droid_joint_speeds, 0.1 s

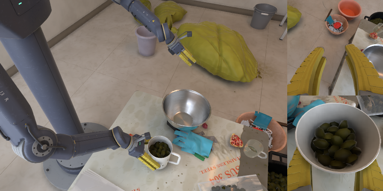R joints 18 20 -67 61 -37 -39 -65, 563 -174 74, 81 6 -59, 7 -100 0, 110. L joints 38 41 -67 83 23 -50 -86, 707 320 287, 72 1 -69, 20 -96 19, 51. Camera 547 -622 979, -8 67 -73, 99 12 0

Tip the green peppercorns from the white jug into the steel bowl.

[-0.01, 0.01, 0.00, 0.02, -0.01, -0.01, 0.01, 0.36, 0.00, 0.00, 0.00, 0.00, 0.00, 0.00, 0.00, 0.54]
